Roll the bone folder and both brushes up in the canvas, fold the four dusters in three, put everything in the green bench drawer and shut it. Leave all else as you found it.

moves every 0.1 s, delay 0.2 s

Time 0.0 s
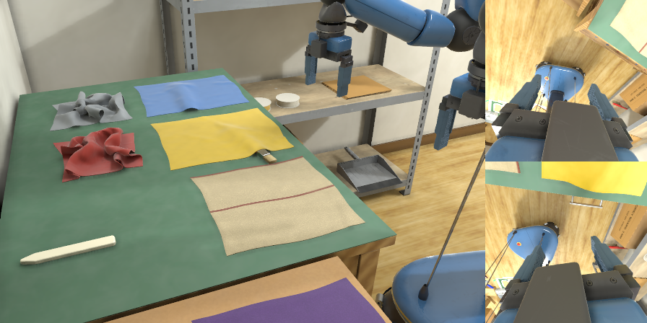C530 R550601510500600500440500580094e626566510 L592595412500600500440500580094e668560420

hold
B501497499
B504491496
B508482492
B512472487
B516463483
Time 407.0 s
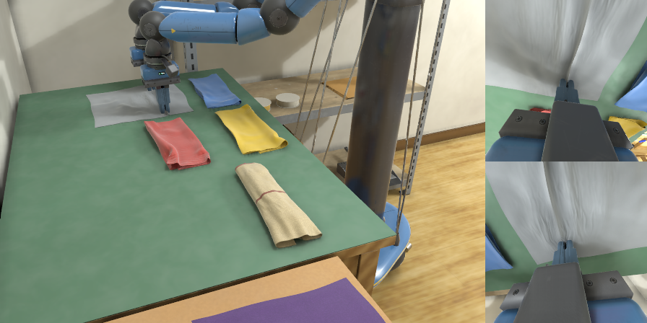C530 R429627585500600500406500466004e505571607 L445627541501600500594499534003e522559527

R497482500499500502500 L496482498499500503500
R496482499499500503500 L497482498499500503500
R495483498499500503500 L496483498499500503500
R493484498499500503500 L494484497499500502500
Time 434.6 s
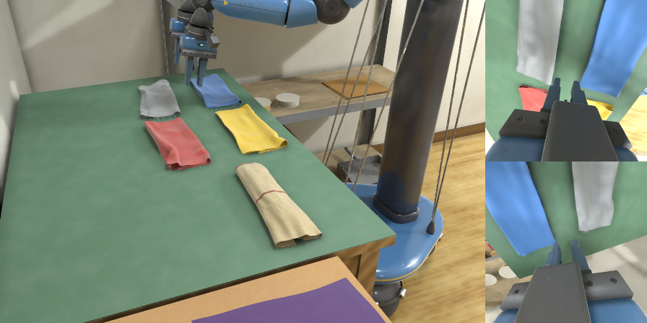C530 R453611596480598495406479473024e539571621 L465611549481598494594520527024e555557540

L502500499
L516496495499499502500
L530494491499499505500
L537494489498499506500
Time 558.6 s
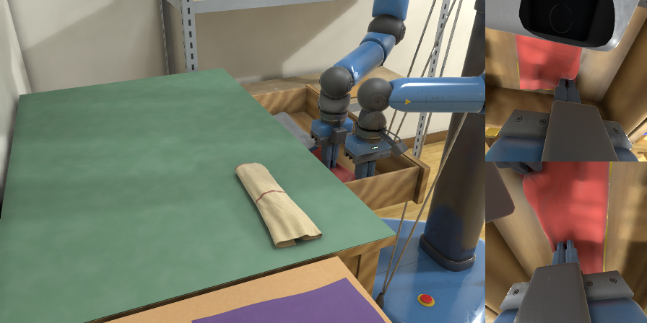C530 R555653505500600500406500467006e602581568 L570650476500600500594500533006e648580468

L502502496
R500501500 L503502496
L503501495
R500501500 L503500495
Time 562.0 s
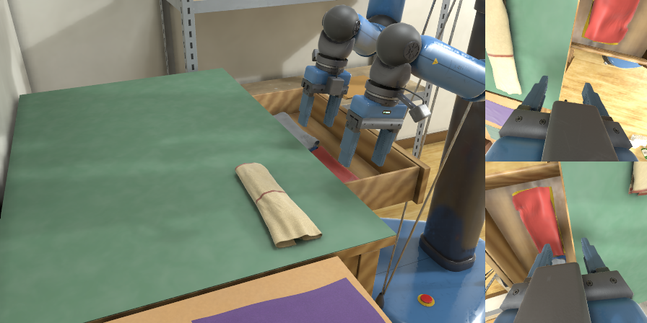C530 R541615489482598494407481467058e593579555 L556613440482598494592519533069e637581468

R472497474500500499500 L476498469500500499500
R472498475500500499504 L475499471500500498504
R472499475501499498500 L474500473501499497500
R471500476501499498504 L473501474501499497505
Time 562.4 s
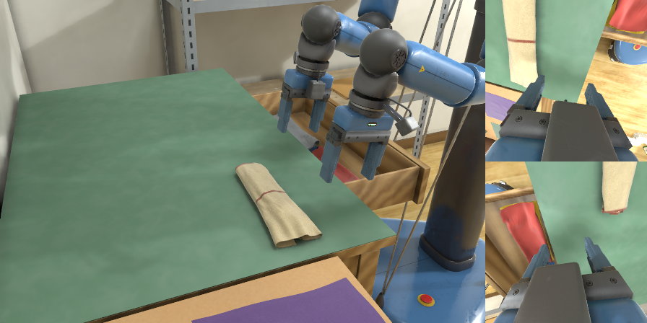C530 R527612476484599494407483467070e583574542 L544612424484598494593517533081e622579460

R469501476500500498500 L473502475501500497500
R469503477500500498503 L472503476501500497504
R468504477501500498500 L471503477501500496500
R469505478501500498500 L472504480501500496500
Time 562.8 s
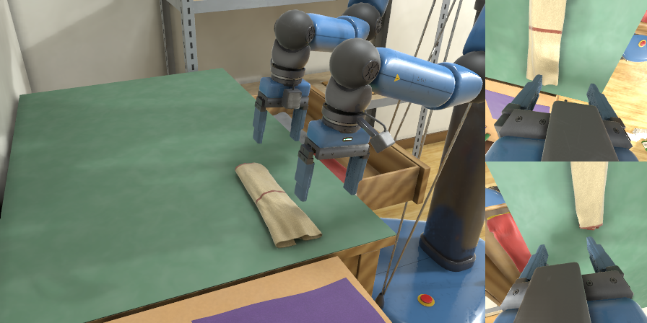C530 R514613465487599495407486466078e571565530 L532612412489599496593512534090e607573451

R480503486 L483502488
hold
L501499501
hold
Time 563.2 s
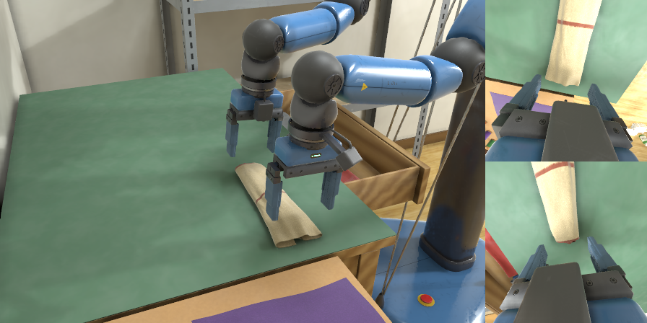C530 R502615457490599497407490466081e560552520 L521614404494600498594506534094e594565444

hold
hold
R499501499 L499501500
L499501500
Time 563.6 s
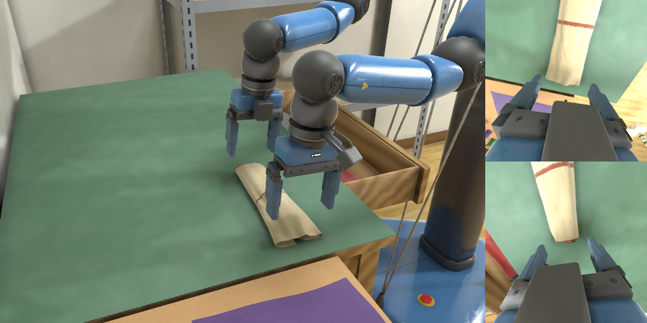C530 R502614457490599497407489466081e560552520 L521614404493600498594507534094e594565444

hold
hold
R500505499500501499500 L498505502500500499500
R499511497500501498496 L495511503501500497500
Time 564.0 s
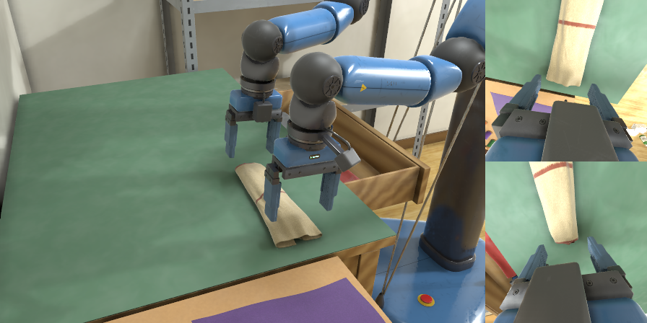C530 R502615457490599497407489466081e560552520 L521614404494600498594507534094e594565444

R499513497501500497500 L495514503501501497500
R500513498501500497500 L497514502501501497500
R500512499 L499514501501500498500
R501512499500500499500 L500513501
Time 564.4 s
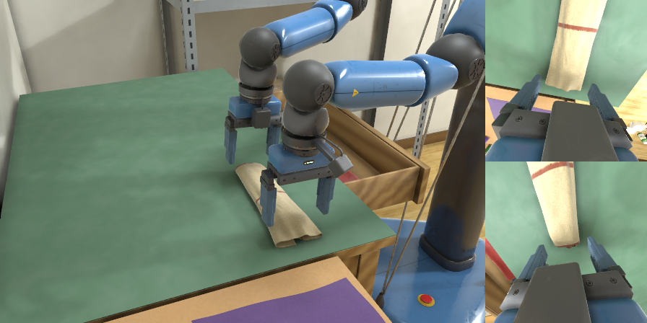C530 R502618456492600497406491466081e558549518 L519617405496600498594504534094e592563443

R501513500 L500513501500500499500
R500511500500500499500 L500513501
R500507501 L499508500
R500502500
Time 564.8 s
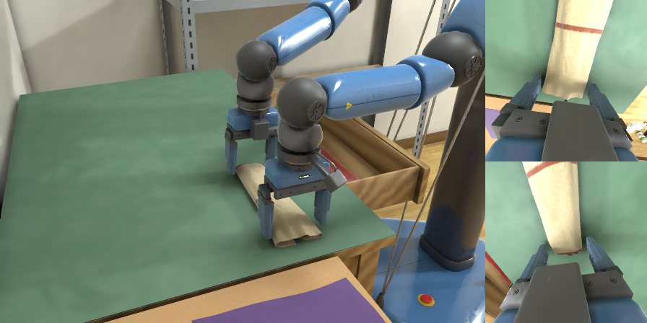C530 R502624456495600498406494466077e555545515 L519624406499600500594501534094e590562443

hold
L501499501
hold
hold
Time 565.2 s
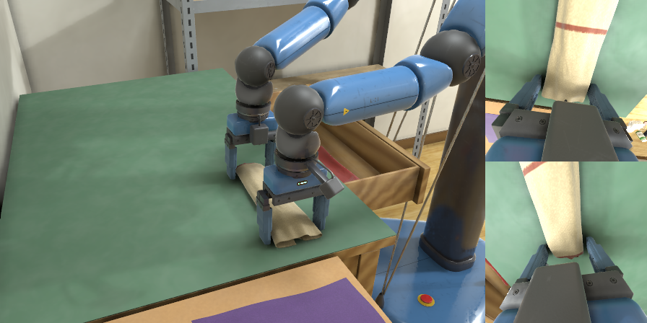C530 R502626456496600498406495466077e555543514 L519627405500600500594500534094e590561443

hold
R501499500 L501499500
hold
hold
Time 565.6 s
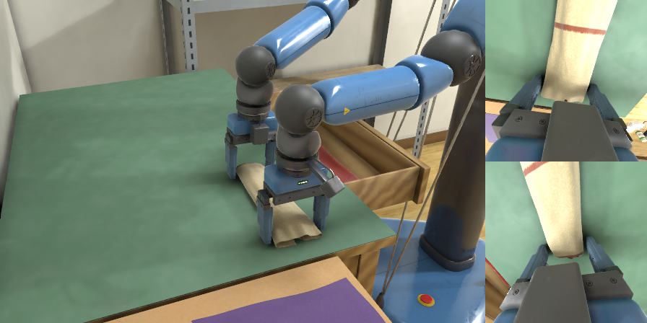C530 R502626456496600498406495466077e555543514 L519627406500600499594500534094e590561443

hold
hold
R499500500500500500492 L500500500501500500491
R499500500500500500486 L501500501501500500481
hold
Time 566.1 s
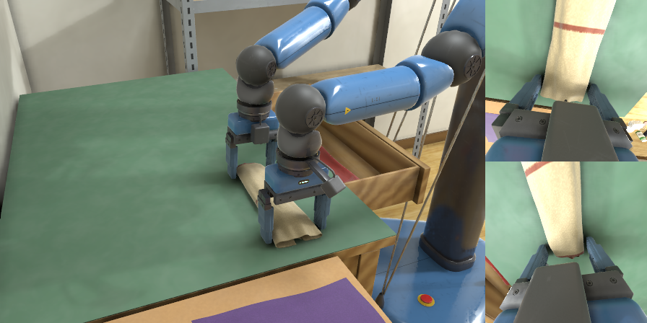C530 R502626456496600498406495466077e555544515 L519627406500600499594500534094e590562443

R501500501500500500479 L502499501500500500472
hold
R500500500500500501488 L501500501500499500490
L501500501500499500490
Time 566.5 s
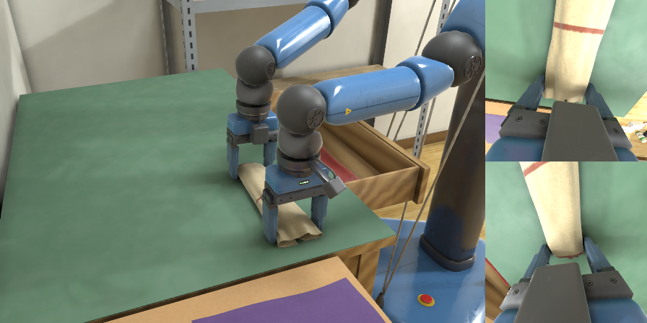C530 R502626456496600498406495466062e555544515 L519627406500600500594500534073e590562443

R500500500501500500490 L502500500500500500490
R500500500501500500490 L502500500500500500490
R500500500500500500496 L501500501500500499490
L501500501500500499490
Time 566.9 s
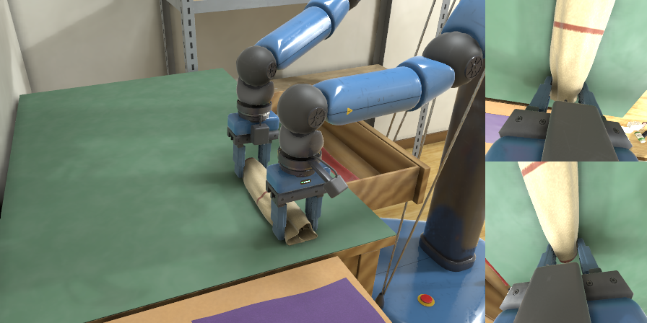C530 R502626456495600499406495466040e555543514 L520627406500600500594500534053e591562443

L501500501500500500500
hold
hold
hold
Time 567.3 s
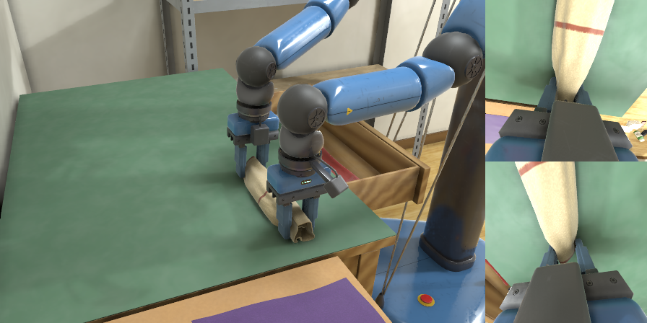C530 R502626456495600499406495466036e555543514 L520627406500600500594499535036e591562443

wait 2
R500500500500499500490 L501500500500500500490
R500500500500499500490 L501500500500500500490
R500500500500500500490 L501500500500500500490
R501500500500500500490
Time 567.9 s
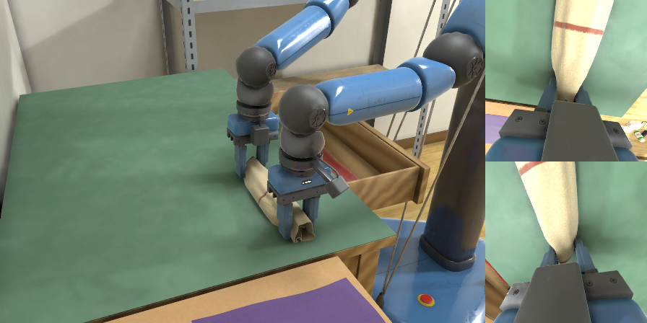C530 R502627456495600499406495465036e555543514 L521627406500600500594500535036e591563443

R501500500500500500490 L501500500500500500490
R501500500500500500490 L501499501500500500490
R500500500500500500490 L501499501500500500490
R500500500500500500490 L500500500
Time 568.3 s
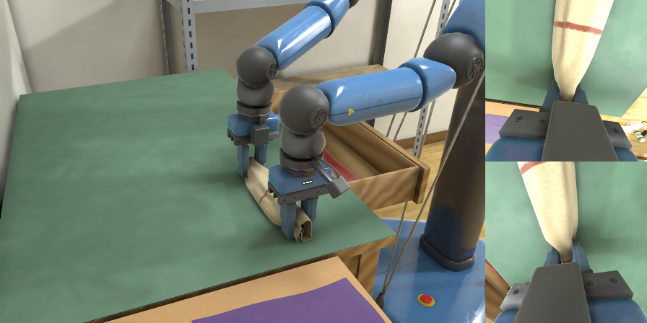C530 R502627456495600499406495465027e555543514 L521627406500600500594500535027e591563443

L500500500500500500493
R500500500500500500491 L500500500500500500491
R500500500500500500491 L500500500500500500493
L500500500500500500493
